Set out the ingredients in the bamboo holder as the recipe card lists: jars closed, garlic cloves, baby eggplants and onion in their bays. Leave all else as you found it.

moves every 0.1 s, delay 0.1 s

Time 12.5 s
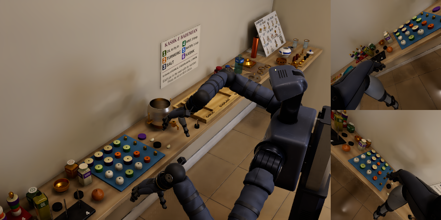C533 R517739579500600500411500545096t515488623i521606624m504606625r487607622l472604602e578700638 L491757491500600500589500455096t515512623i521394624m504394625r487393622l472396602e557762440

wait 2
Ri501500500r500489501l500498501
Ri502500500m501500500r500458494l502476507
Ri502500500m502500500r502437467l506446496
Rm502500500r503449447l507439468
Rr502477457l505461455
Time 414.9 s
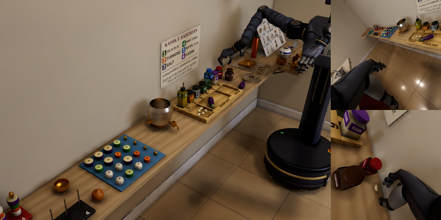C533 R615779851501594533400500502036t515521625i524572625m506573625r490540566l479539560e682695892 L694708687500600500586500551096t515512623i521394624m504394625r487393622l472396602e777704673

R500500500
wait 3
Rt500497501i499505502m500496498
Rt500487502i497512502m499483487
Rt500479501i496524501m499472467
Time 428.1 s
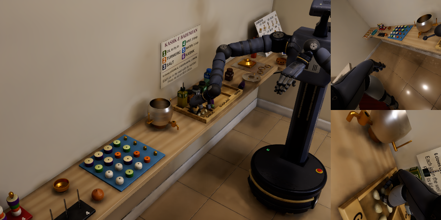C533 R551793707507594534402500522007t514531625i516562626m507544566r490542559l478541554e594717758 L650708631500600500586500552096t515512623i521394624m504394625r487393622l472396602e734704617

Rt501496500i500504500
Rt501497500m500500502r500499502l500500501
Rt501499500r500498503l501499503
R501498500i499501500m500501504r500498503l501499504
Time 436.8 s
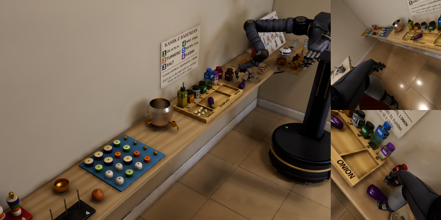C533 R639781797503600508407500537055t515512625i523583626m506582625r490540566l479539560e654711861 L709708707500600500586500552096t515512623i521394624m504394625r487393622l472396602e792704693

R500518500500501500500t500503500i500498500m500498500r500500499
R500523500t500498500i500499500m500499500
R500525500
R500520500m500501500
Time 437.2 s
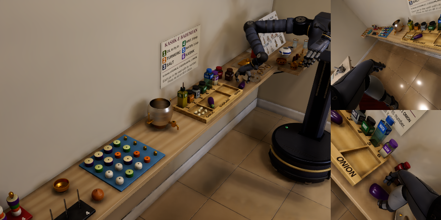C533 R639788797503600508408500538051t515515625i523581625m506580625r490540566l479539560e654713859 L709708707500600500586500552096t515512623i521394624m504394625r487393622l472396602e792704693

R500513500
hold
hold
Rt500504500i500496500m500496500
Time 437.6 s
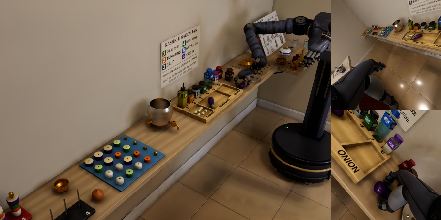C533 R639794797503600508408500538053t515513625i523581625m506581625r490540566l479539560e654716858 L709708707500600500586500552096t515512623i521394624m504394625r487393622l472396602e792704693

R500500500t500505500i500495500m500495500
Rt500505500i500495500m500495500
Rt500504500i500495500m500495500
Rt500504500i500496500m500495500
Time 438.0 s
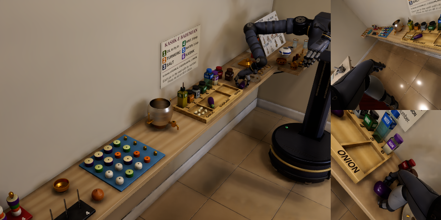C533 R639794797503600508408500538044t515517625i523576625m506576625r490540566l479539560e654716858 L709708707500600500586500552096t515512623i521394624m504394625r487393622l472396602e792704693

Rt500504500i500496500m500495500
Rt500505500i500496500m500495500
Rt500505500i500496500m500495500
Rt500500499i500496500m500500499
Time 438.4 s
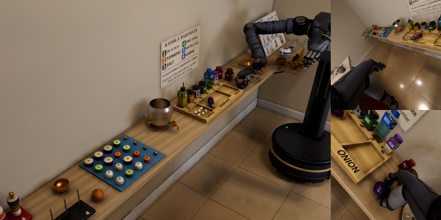C533 R639794797503600508408500538035t515521625i523572625m506571625r490540566l479539560e654716858 L709708707500600500586500552096t515512623i521394624m504394625r487393622l472396602e792704693

Rt500505499i500499500m500498499
Rt501510498i500498499m500497498r500501498l500500498
Rt501514498i500497499m500495499r500500497
Rt501512498i499495499m500494499r500500497l500500497
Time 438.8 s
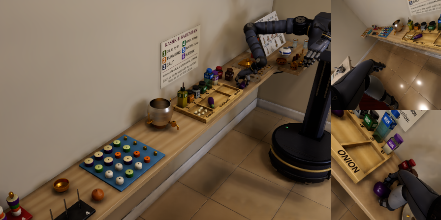C533 R639794797503600508408500538033t515522624i524571625m506570625r490540565l479539559e654716858 L709708707500600500586500552096t515512623i521394624m504394625r487393622l472396602e792704693

Rr500500497
Ri499494499m499493498r500500497l501500498
Rr500500497l501501498
hold
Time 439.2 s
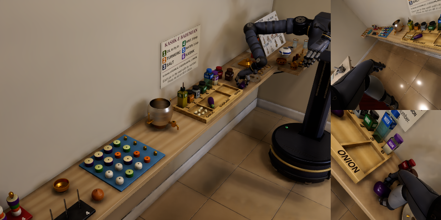C533 R639794797503600508408500538031t515523624i523570625m506569625r490540561l479540556e654716858 L709708707500600500586500552096t515512623i521394624m504394625r487393622l472396602e792704693

R500498500m500494498r500500497l500500498
R500491500
R497482499r500501498l500500498
R489474496
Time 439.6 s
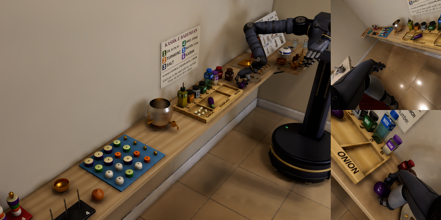C533 R639792797503600508407500538031t515523624i523570625m506569625r491540558l479540553e654715858 L709708707500600500586500552096t515512623i521394624m504394625r487393622l472396602e792704693

R482470493
R477471492t500511498i500495499r499501499l500501499
R474474491
R478480492
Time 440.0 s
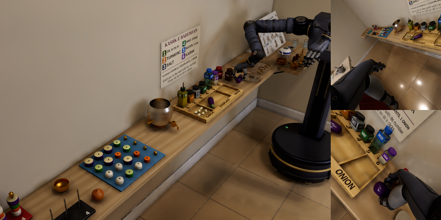C533 R630779794503600508408500538031t515523624i523570625m506569625r490541557l479541552e654711859 L709708707500600500586500552096t515512623i521394624m504394625r487393622l472396602e792704693

R485486494r500501499l500501499
R493493497
R498497499
hold
